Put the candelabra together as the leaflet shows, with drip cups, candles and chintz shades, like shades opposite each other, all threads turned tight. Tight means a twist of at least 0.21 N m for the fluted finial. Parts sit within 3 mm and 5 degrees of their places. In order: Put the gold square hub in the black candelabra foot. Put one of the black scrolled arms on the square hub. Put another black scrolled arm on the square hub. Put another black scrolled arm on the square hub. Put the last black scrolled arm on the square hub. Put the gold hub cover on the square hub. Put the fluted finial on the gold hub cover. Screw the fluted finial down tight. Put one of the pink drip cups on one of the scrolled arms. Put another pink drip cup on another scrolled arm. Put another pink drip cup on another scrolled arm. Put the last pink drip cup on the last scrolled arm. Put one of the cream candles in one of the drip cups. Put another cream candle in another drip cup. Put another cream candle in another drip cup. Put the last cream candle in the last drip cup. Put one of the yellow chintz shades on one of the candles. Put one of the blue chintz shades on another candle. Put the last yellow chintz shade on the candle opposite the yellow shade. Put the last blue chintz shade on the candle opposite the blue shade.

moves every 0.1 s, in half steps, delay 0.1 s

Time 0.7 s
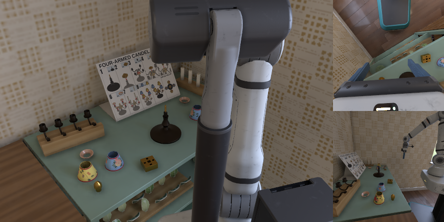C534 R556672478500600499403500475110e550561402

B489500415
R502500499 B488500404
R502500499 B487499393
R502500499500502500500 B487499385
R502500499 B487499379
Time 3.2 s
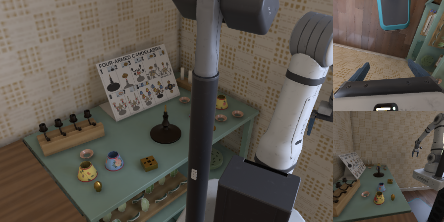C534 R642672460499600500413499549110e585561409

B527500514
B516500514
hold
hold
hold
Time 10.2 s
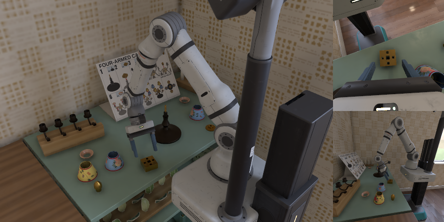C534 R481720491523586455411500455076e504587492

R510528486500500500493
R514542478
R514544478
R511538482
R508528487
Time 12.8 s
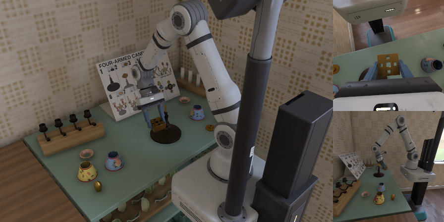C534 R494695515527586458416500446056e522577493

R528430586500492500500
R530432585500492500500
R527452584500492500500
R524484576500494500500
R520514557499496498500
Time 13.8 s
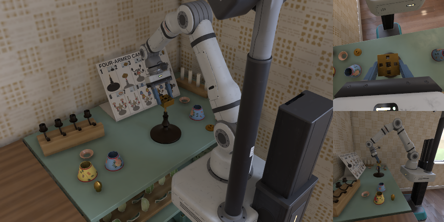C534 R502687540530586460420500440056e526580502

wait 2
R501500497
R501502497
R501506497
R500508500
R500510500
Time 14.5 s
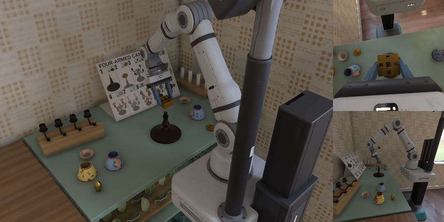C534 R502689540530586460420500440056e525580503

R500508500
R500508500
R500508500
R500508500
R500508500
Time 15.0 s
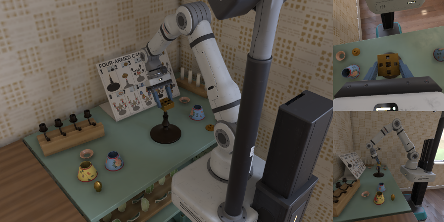C534 R502692540530586460420500440056e524582504

R500508500
R500508500
R500508500
R500508500
R500508500
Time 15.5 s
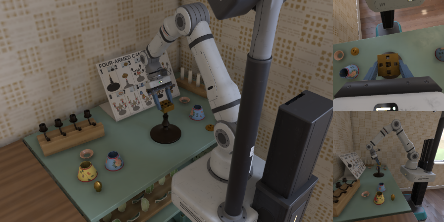C534 R502695540530586460420500440056e524583505

R500508500
R500508500
R500508500
R502508499
R501508497
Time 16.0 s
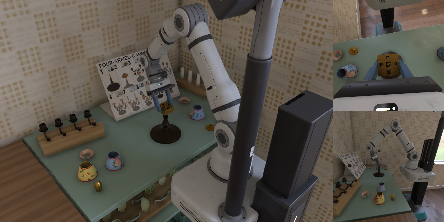C534 R502698540530586460420500440056e523584506

R499508498
R500508500
R500508500
R500508500
R500508500
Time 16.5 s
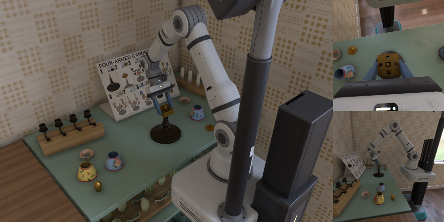C534 R502701540530586460420500440056e522585508

R500508500
R502508499
R502508499
R500508500
R500508500
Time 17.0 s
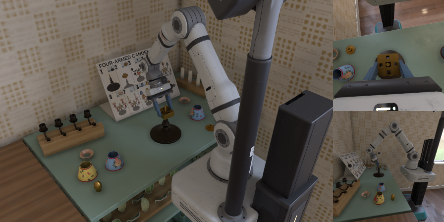C534 R502704540530586460420500440056e521587509

R500506500
hold
hold
R502504499500500500510
R501500497500500500514
hold
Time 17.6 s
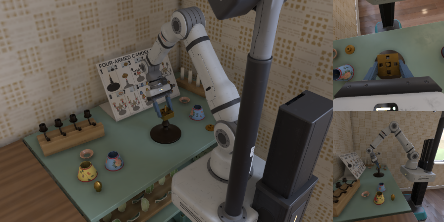C534 R502704540530586459420500440056e521587510

hold
hold
hold
hold
R499498503
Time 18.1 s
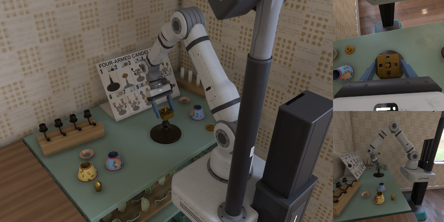C534 R502705539530586459420500440070e521587509

R498492505
R494482508
R491472512
R483464517500500500477
R450466522503498501500
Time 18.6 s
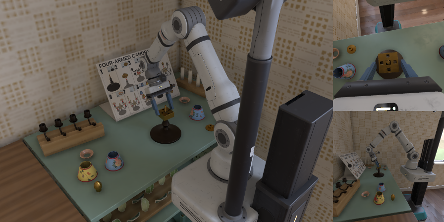C534 R500700542530586459420500440070e521586509

R416472525506494504500
R390484524509490507500
R383496522510486511500
R382504520513484514500
R380506521514482516500
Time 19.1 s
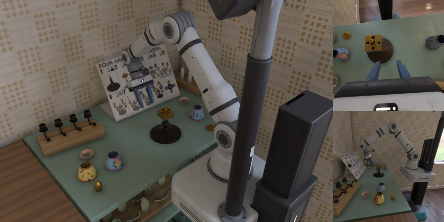C534 R477696547528590467425499434047e513590508

R378504519515482518500
R378504519515482518500
R378504519515480518500
R378504521515480518500
R378506519513482519500
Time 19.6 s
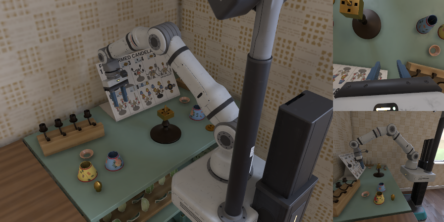C534 R444697552518597484438498421047e498602506

R378506519511482519500
R378506519511482519500
R379508519510482518500
R391518517507486514500
R409528513506492511500
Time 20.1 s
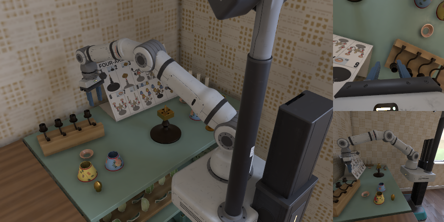C534 R417699556506600493450497413047e487616506

R442532510
R470528504501498504500
R492516503
R498506501
hold
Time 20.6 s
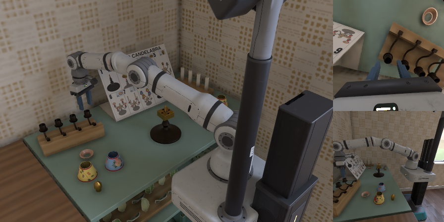C534 R406705557502600495453496412047e480633508

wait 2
R501514502
R501530502500500500493
R503548501
R503552501
R502544499
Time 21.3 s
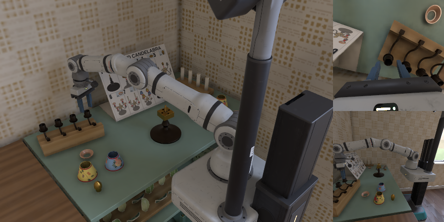C534 R406710558502600495453496412042e480635508

R500530500
R499516498
hold
hold
R502498499502500499460
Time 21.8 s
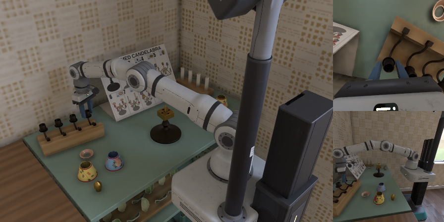C534 R406717557502600495453496412040e479638509

hold
hold
hold
hold
hold
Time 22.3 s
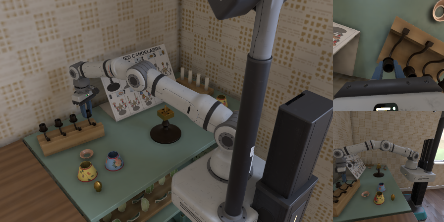C534 R406717557502600495453497412028e479637508

hold
R500494500505500502500
R500486500508500504500
R500474500508500504500
R500464500
R500456500
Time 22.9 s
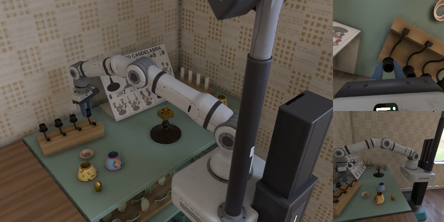C534 R406714557501600500453500412028e480630507

R506450500
R534446501
R569444503
R599450506500498500500
R613460507500496500500
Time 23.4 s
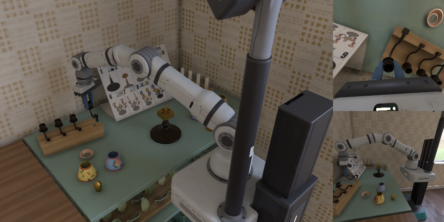C534 R415702558500600500453500412028e489613505

R618468505500494500500
R619468507
R619468507499496498500
R619470507499494498500
R619472507499494498500
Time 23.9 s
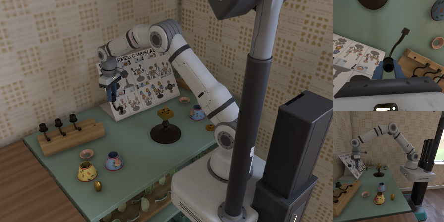C534 R444694560500600500456500410028e507591503

R619470507500494500500
R619470507
R616474506499496498500
R606488507499496498500
R589502507
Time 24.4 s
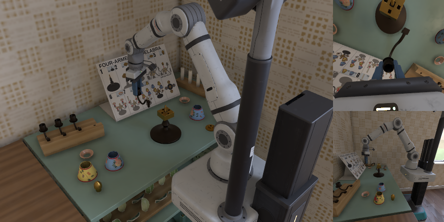C534 R474688562499600500460500408028e524579499

R556514504
R528518501
R508514499
hold
hold
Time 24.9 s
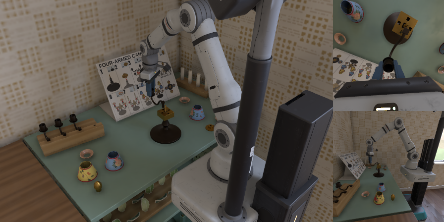C534 R484691563500600500461500408028e527578500

hold
hold
R499504503
R499508503
R499510503
R500510500
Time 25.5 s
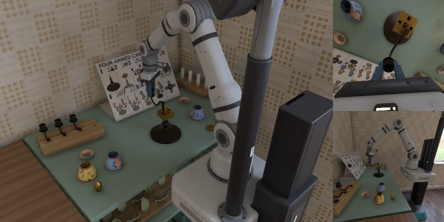C534 R484692563500600500461500408028e527579501

R500508500
R500508500
hold
hold
hold
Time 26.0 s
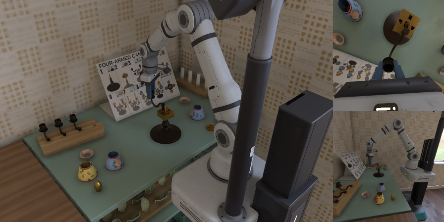C534 R484694563500600500461500408028e526579502

hold
R500502500
R500504500
R500508500
R501510502
R501512502
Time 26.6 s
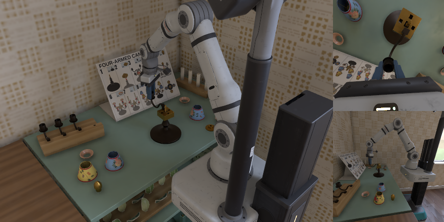C534 R484695563500600500461500408028e526580502

R501512502
R500510500
R500510500
R500510500
R500510500
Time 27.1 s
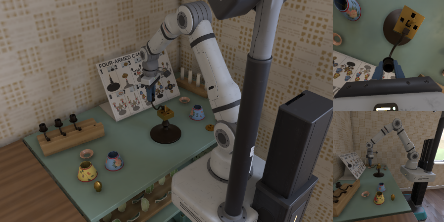C534 R484698564500600500461500408028e525581504

R500506500
hold
hold
R500500500502500499510
R498500501500500500514
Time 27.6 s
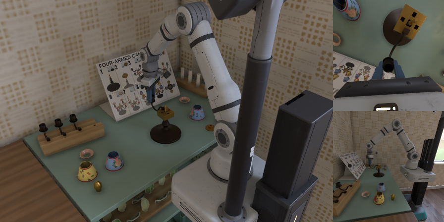C534 R484699564500600499461500408028e525582504

hold
hold
hold
R500494500
R500474500
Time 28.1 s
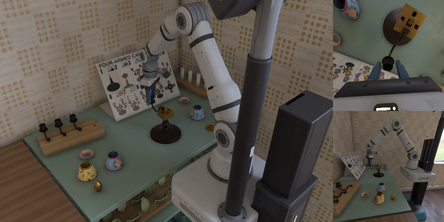C534 R484699564500600499461499408042e524582504

R493452498500500500506
R461448492500498500500
R421462487501494502500
R391482485501490504500
R382496484500486506500
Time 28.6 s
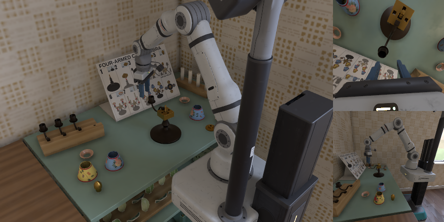C534 R474690562500600500463500407048e523580501

R380502483500484506500
R378504483500482506500
R377504481501482508500
R379504481501482508500
R380504483499482509500
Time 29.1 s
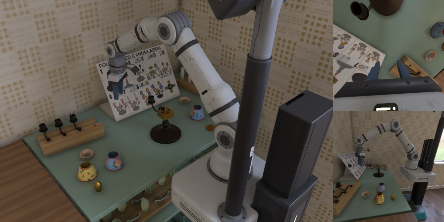C534 R443691557494600499477498403048e509588501

R380506483498480507500
R380506483499480509500
R380506483501482508500
R380508483499482509500
R383518481498484507500
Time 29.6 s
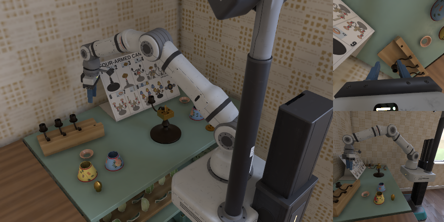C534 R413692553489599497494497400048e493603502

R399538482498486507500
R417556487499490504500
R449558492
R474548498501498502500
R493522498
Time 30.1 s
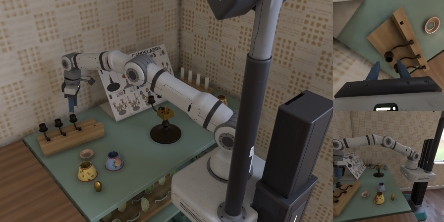C534 R393704549486599495503495400048e479630503

R499506498
R500500500
hold
hold
R499514498
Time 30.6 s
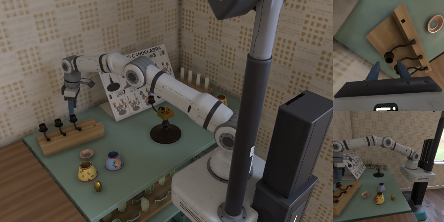C534 R392705549485599495503495400048e478630503

R496528495500500500493
R494544494
R492548496
R495542498
R497530499
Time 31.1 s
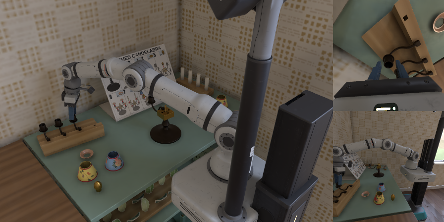C534 R391714548486599495503495400041e477634503

R497514499
hold
hold
R500498500500500500460
hold
hold
